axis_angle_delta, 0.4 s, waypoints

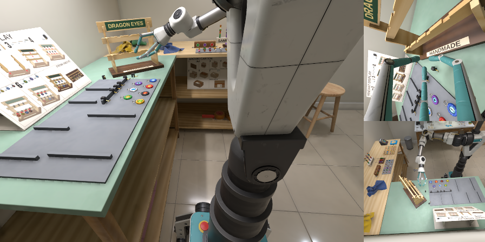R 445 -656 927, 84 -8 -54, -51 21 -83, 29, tips 0 -21 200, 18 10 200, -18 11 200. Base. Camera 118 256 1143, 10 -81 -58, -99 -9 -5

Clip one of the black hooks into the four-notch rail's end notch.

position: 0.8 4.3 -4.3; rotation: -0.28 0.79 0.55 22.9; gripper: 2.9; thumb: 0.0 0.0 0.0; index: 0.0 0.0 0.0; middle: 0.0 0.0 0.0
base: 0.0 0.0 0.0
